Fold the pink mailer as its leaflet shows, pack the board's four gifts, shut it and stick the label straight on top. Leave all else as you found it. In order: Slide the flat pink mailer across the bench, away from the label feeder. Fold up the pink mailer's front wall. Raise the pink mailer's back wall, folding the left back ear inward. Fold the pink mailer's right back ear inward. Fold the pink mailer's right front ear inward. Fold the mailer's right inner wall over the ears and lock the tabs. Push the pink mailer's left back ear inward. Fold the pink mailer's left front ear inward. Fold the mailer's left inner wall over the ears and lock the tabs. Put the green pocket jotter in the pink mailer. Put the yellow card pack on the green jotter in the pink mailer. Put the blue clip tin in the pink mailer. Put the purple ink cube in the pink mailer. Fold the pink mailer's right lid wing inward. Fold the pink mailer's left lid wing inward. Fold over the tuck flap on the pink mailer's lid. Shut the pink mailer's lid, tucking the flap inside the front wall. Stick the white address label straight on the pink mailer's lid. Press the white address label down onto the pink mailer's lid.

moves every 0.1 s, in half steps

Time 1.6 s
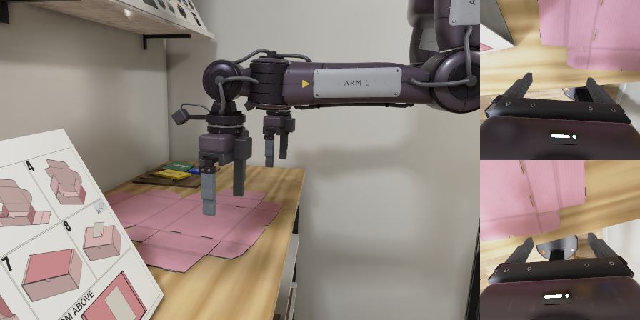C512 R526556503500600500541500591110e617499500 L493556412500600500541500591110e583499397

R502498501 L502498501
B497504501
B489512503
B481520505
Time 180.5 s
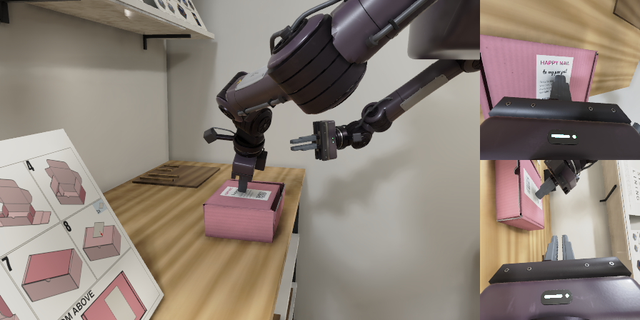C512 R537544508407510466488401502008e650478499 L502566472493587549519453586000e522496363

L507478495
L531474490
L556482486e506510478
L549500486
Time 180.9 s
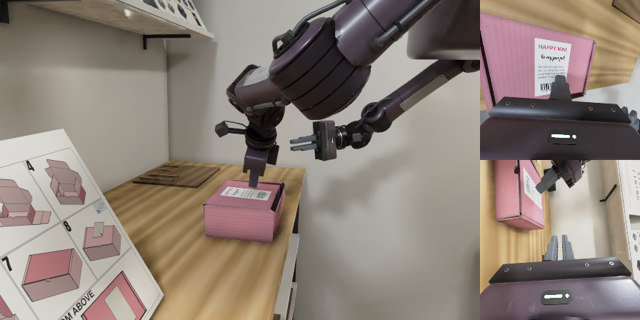C512 R537544508407510466488401502008e650478499 L510563470493587549519453586000e522497360

L522514494
L508524498
L501524498
L501514498
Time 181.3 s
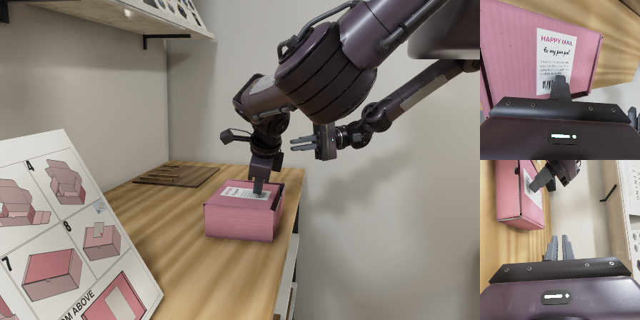C512 R537544508407510466488401503008e650478499 L511567470493587549519453586000e524499359

L500504496
L502490497
L502478497
L499478497
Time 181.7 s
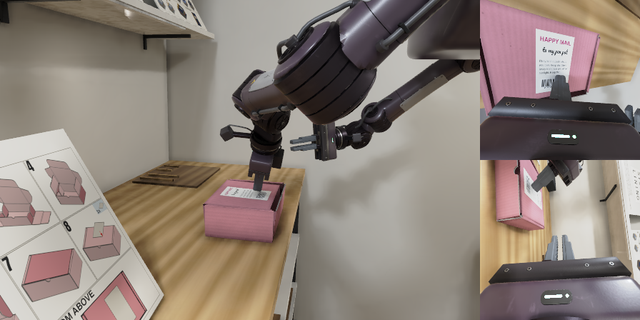C512 R537544508407510466488401503008e650478499 L511564470493587549519453586000e524499359

hold
hold
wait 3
L500498500
hold
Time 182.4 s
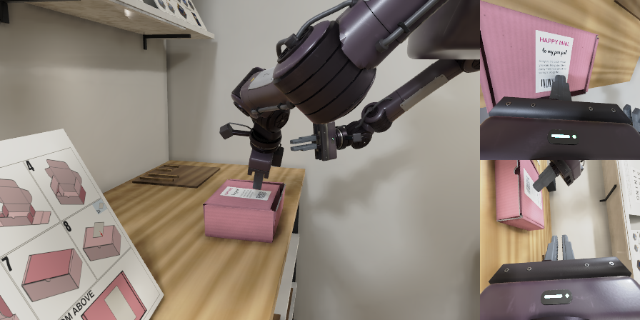C512 R537544508407510466488401503008e650478499 L511564470493587549519453586000e523498359

hold
hold
R502488497500500500540 L503470470500500500540
R502480497500500500540 L501442441500500500540e484496447
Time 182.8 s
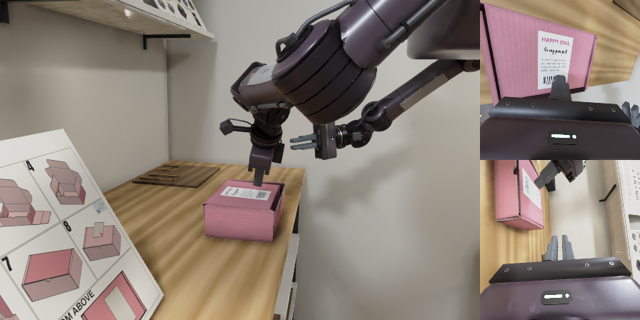C512 R536543508407510466488401503008e650478499 L511559466493587549519453586000e523498357

R502486497500500500540 L490438423502500501540e481490436
R502494497500500500540 L480448420500500500540
R501496498500500500529 L472460418500500500534
L467466420
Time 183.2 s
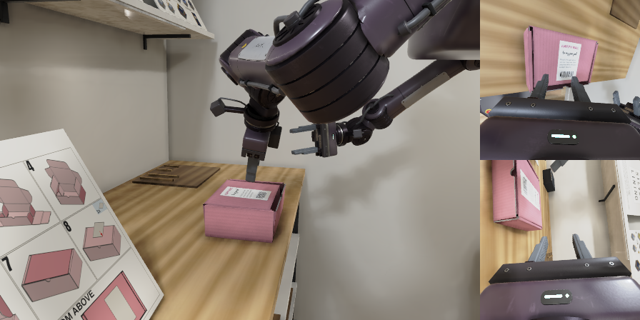C512 R537542508407511466488401503050e651477499 L506549449492587549519453586050e520496342

L464468418
L465468416
L465468416
L468470422e496472441
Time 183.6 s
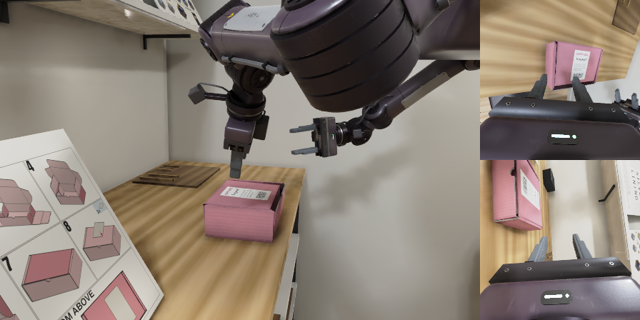C512 R537542508407511466488401503050e651477499 L498542432492587549519453586050e520493327

L481482453
L494494483
hold
hold
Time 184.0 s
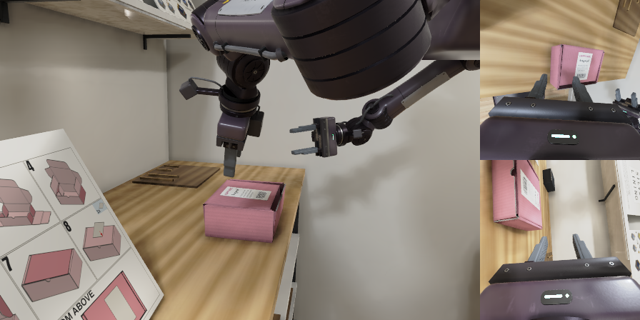C512 R537542508407511466488401503050e651477499 L496541428493587549519453586050e519490322

hold
hold
hold
hold
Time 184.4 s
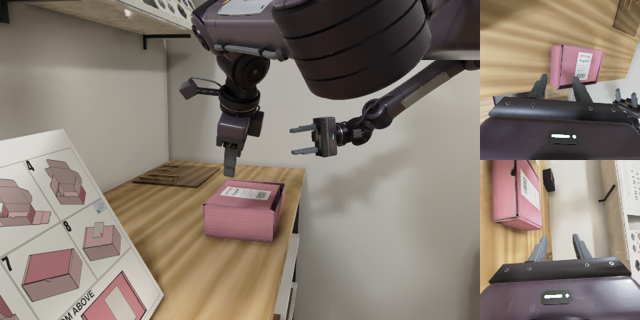C512 R537542508407511466488401503050e651477499 L496541428493587549519453586050e519490322

hold
hold
hold
hold
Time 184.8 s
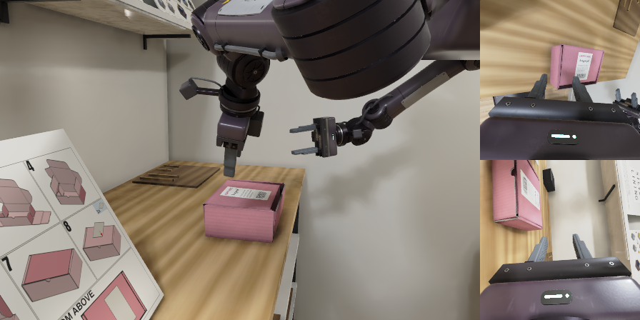C512 R537542508407511466488401503050e651477499 L496541428493587549519453586050e519490322

hold
hold
hold
hold
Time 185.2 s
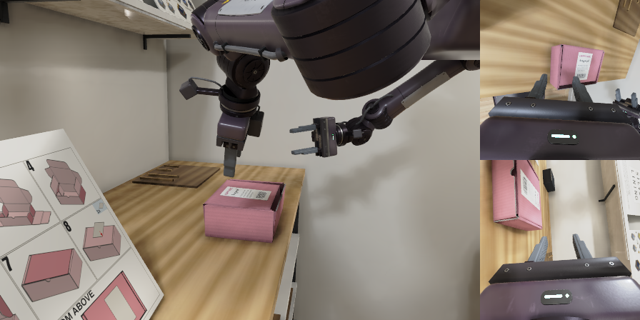C512 R537542508407511466488401503050e651477499 L496541428493587549519453586050e519490322

done
